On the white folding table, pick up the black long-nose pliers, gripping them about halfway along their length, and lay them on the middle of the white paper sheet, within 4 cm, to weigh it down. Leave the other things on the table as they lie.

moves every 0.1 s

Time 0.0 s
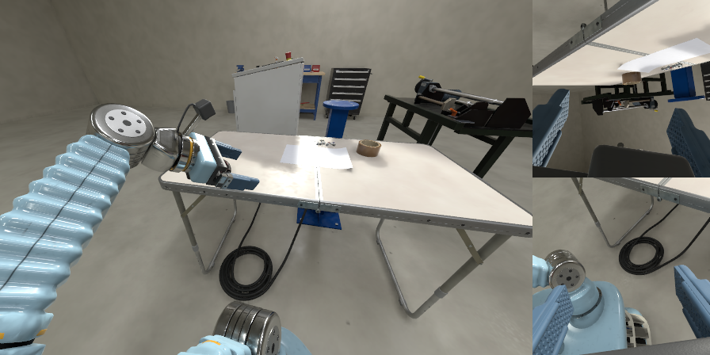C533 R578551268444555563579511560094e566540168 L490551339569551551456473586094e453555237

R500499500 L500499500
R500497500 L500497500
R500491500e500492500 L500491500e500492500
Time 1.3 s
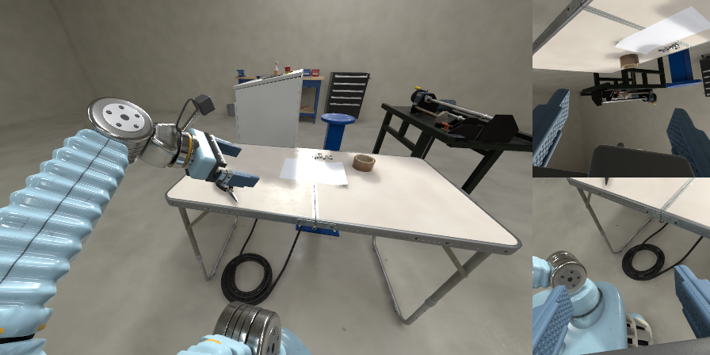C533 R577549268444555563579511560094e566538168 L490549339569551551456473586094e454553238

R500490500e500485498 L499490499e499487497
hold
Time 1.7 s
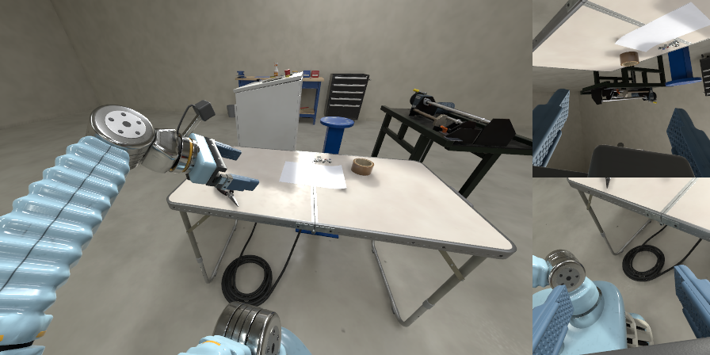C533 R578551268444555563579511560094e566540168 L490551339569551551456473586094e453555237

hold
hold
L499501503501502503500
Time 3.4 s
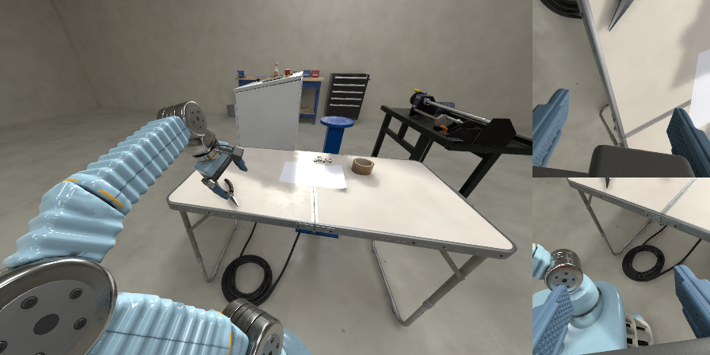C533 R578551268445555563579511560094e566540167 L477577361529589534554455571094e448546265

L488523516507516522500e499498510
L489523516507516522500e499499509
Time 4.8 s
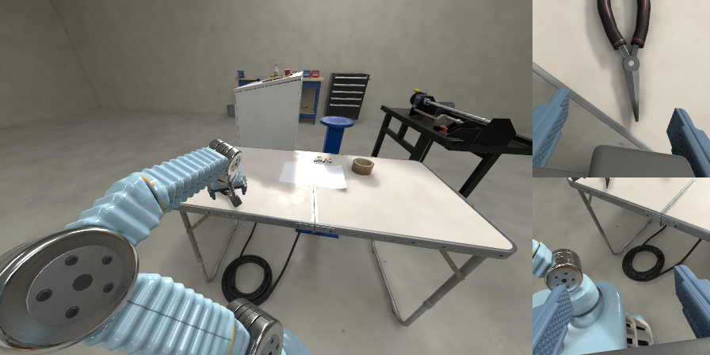C533 R578551268445555563579511560094e566540167 L468598376487587548597500526094e450544272

L499499503500500500460
L498500509500500500460
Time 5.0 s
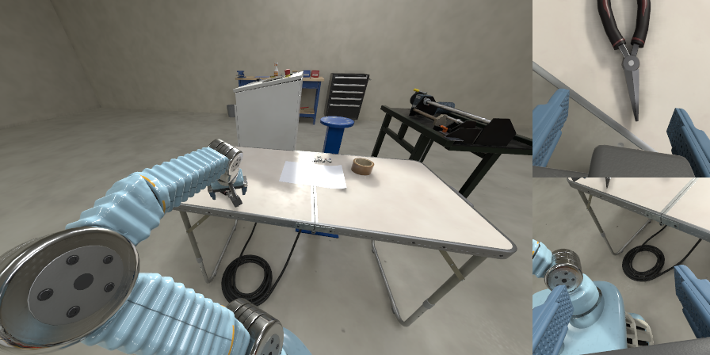C533 R578551268445555563579511560094e566540167 L468598376487587548597500526094e451543272

L497502520500500500460
L496505531500500500460
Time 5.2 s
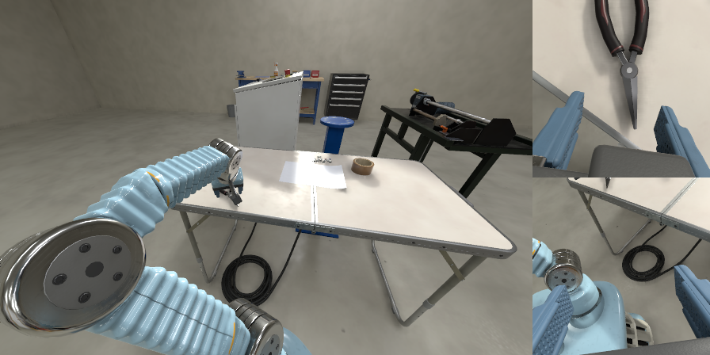C533 R578551268445555563579511560094e566540168 L467599380487587548597500526061e452543275

L494508541500500500468
L492511549
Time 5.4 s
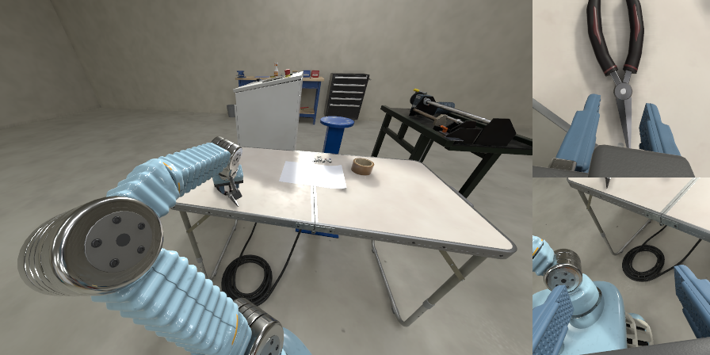C533 R578551268445555563579511560094e566540167 L466601388487587548597500526032e454541283

L493513549
L493515543
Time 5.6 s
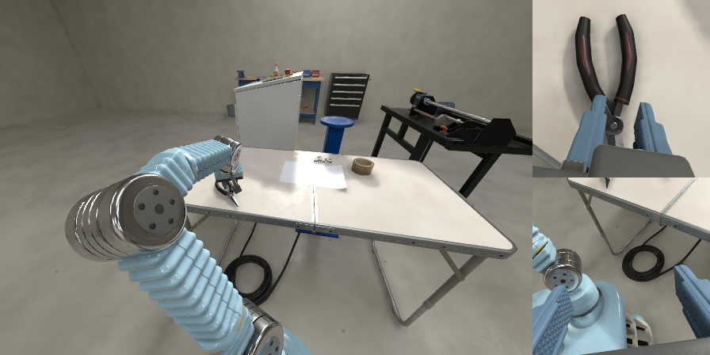C533 R578551268445555563579511560094e566540167 L465604398487587547597500526029e459540292

L495515530
L497515515
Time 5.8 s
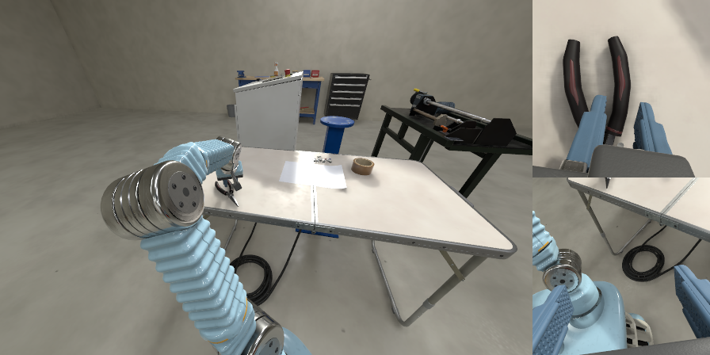C533 R578551268445555563579511560094e566540167 L464607405487587547597500526029e463540299

L499513503
L499511499
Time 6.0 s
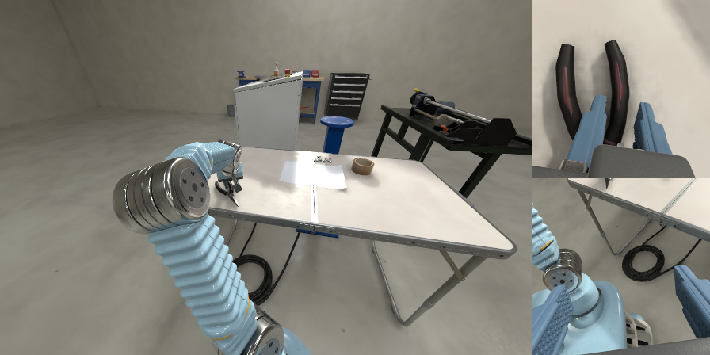C533 R578551268445555563579511560094e566540167 L464610406487587548597500526029e464540300

L500507499501500500500
L500503499
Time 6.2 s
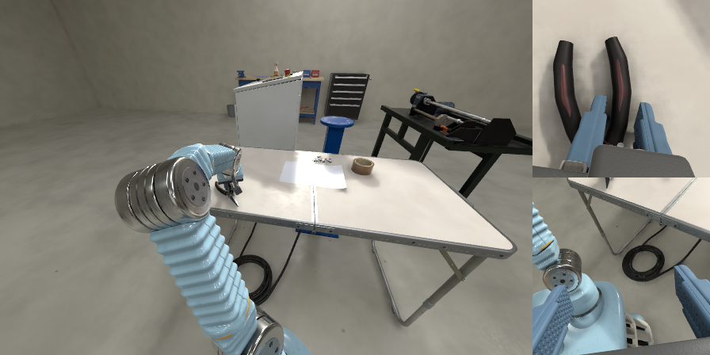C533 R578551268445555563579511560094e566540167 L464612406487587548597500526029e465540301

hold
hold
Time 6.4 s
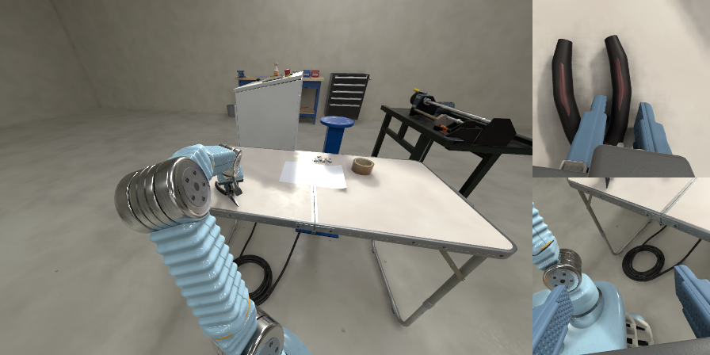C533 R578551268445555563579511560094e566540167 L464613406487587548597500526029e465540301

L500498499500500500471
hold
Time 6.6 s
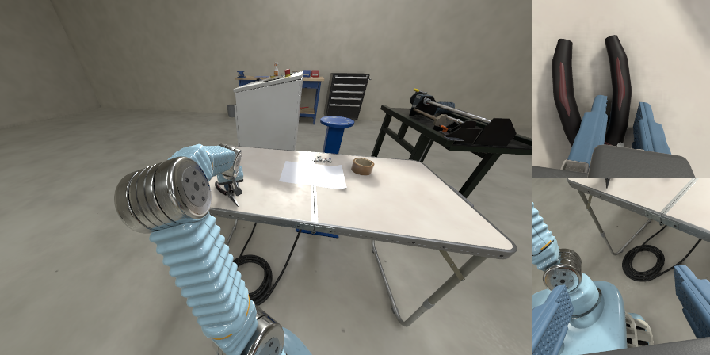C533 R578551268445555563579511560094e566540167 L464613406487587548597500526028e465540301

hold
hold
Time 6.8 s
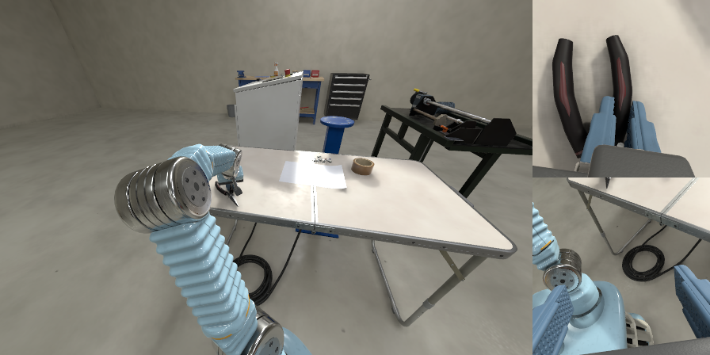C533 R578551268445555563579511560094e566540167 L464613406487587548597500526015e465540301

L500497499
L500493500
L502487500
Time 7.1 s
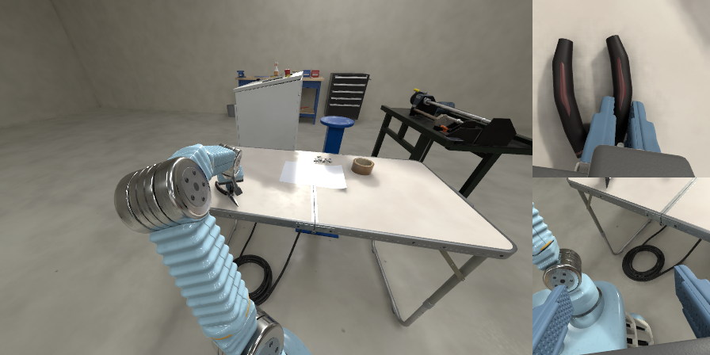C533 R578551268445555563579511560094e566540167 L464612406487587548597500526015e465540301

L506478502
L512471504
